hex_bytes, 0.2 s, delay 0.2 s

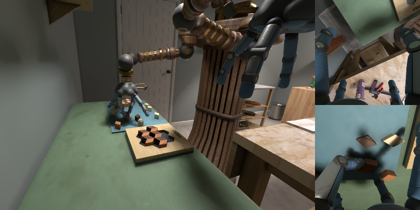R -170 304 809, 0 100 0, -43 0 -90, 26, tips 0 -23 178, 138 0 164, 0 23 178, -138 0 165. L 247 43 314, 0 100 0, -59 0 81, 195, tips 0 110 179, 110 0 179, 0 -110 179, -110 0 179. Base. Camera 377, 1 30 95, 100 -4 0

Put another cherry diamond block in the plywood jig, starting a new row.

95286378C7F7803965F0F8008008008008008008008008008008008007FF8057FD800800800000800800800800800800800800800800800800800800800
